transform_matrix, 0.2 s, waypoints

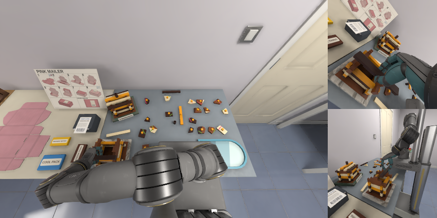R 86 471 185, 0 0 -100, 100 1 0, 16, tips 13 25 104, 17 54 105, 3 54 105. Base. Head 0 58. Camera 7 160 744, 53 0 -85, 0 -100 0
matrix: -0.010 1.000 0.003 0.086 1.000 0.010 -0.001 0.471 -0.001 0.003 -1.000 0.185; gripper: 0.016; thumb: 0.013 0.025 0.104; index: 0.017 0.054 0.105; middle: 0.003 0.054 0.105
base: 0.000 0.000 0.000
head: 0.000 1.014

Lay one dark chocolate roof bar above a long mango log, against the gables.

matrix: -0.012 1.000 -0.001 0.077 1.000 0.012 0.002 0.476 0.002 -0.001 -1.000 0.156; gripper: 0.001; thumb: 0.014 0.034 0.102; index: 0.017 0.048 0.104; middle: 0.003 0.052 0.104
